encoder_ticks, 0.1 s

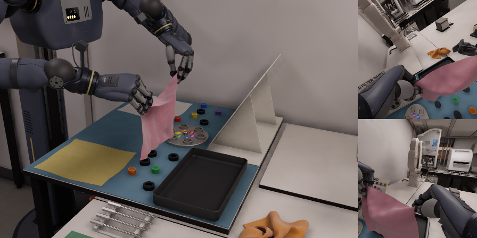R joints 32 64 -44 111 83 -19 19, 551 -187 285, 21 66 -72, 89 18 42, 0, tips 13 44 125, 22 52 126, 4 51 126, -13 47 122, -28 49 109. L joints 52 14 -55 113 21 -109 74, 514 10 285, 2 -14 -99, -98 -19 0, 0, tips 16 -42 126, 23 -53 126, 4 -49 127, -13 -47 121, -27 -49 110. Torso joints 770. Base. Camera 1152 -938 670, -50 76 -41, 83 56 2
2415,2782,1544,3308,2990,1835,2262,0,13,44,125,22,52,126,4,51,126,-13,47,122,-28,49,109,2641,2208,1423,3334,2287,806,2890,0,16,-42,126,23,-53,126,4,-49,127,-13,-47,121,-27,-49,110,770,0,0,2048

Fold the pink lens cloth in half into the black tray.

2415,2782,1544,3307,2990,1835,2263,0,16,59,120,20,44,123,4,47,124,-13,47,122,-28,49,109,2641,2208,1423,3334,2287,806,2890,0,16,-57,121,21,-42,123,5,-44,124,-13,-47,121,-27,-49,110,770,0,0,2048
